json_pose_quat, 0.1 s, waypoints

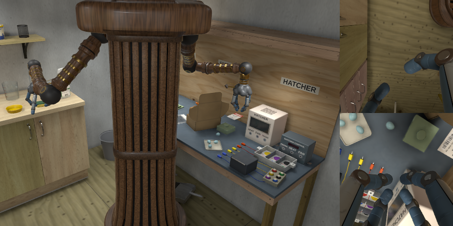R 172 -637 1075, -1 -1 -100, 32 -95 1, 27, tips 0 -24 178, 23 0 179, 0 23 179, -23 0 179. L 263 715 1044, 0 0 -100, 0 -100 0, 45, tips 0 33 163, 145 0 158, 0 -32 162, -145 0 158. Base. Camera -1605 -22 1858, 91 -7 -42, -6 -100 3
{"right": {"position": [0.172, -0.637, 1.075], "rotation": [0.004, 0.986, 0.164, -0.003], "gripper": 0.027, "thumb": [0.000, -0.024, 0.178], "index": [0.023, 0.000, 0.179], "middle": [0.000, 0.023, 0.179], "ring": [-0.023, 0.000, 0.179]}, "left": {"position": [0.263, 0.715, 1.044], "rotation": [0.001, 1.000, 0.000, -0.001], "gripper": 0.045, "thumb": [0.000, 0.033, 0.163], "index": [0.145, 0.000, 0.158], "middle": [0.000, -0.032, 0.162], "ring": [-0.145, 0.000, 0.158]}, "base": [0.000, 0.000, 0.000]}

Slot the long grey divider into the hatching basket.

{"right": {"position": [0.214, -0.641, 1.086], "rotation": [0.004, 0.986, 0.168, 0.000], "gripper": 0.022, "thumb": [0.000, -0.020, 0.177], "index": [0.016, 0.000, 0.176], "middle": [0.000, 0.017, 0.176], "ring": [-0.017, 0.000, 0.176]}, "left": {"thumb": [0.000, 0.033, 0.164], "index": [0.146, 0.000, 0.157], "middle": [0.000, -0.033, 0.163], "ring": [-0.146, 0.000, 0.157]}}
